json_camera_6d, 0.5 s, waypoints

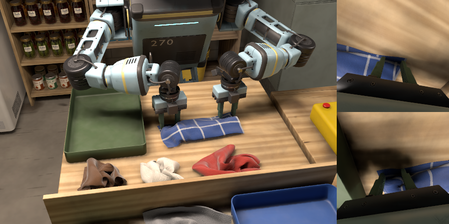R 4 43 1264, 0 79 62, 96 -18 22, 44. L 215 3 1307, 1 78 63, 95 -20 23, 42. Base. Camera 832, -1 -78 -62
{"right": {"position": [0.004, 0.043, 1.264], "rotation": [-0.283, -0.592, 0.755, 0.959, -0.176, 0.222], "gripper": 0.044}, "left": {"position": [0.215, 0.003, 1.307], "rotation": [-0.304, -0.598, 0.742, 0.953, -0.198, 0.231], "gripper": 0.042}, "base": [0.000, 0.000, 0.000]}

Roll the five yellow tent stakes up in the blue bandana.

{"right": {"position": [0.004, 0.045, 1.266], "rotation": [-0.284, -0.591, 0.755, 0.959, -0.172, 0.226], "gripper": 0.040}, "left": {"position": [0.215, 0.006, 1.309], "rotation": [-0.304, -0.596, 0.743, 0.953, -0.197, 0.232], "gripper": 0.038}, "base": [0.000, 0.000, 0.000]}
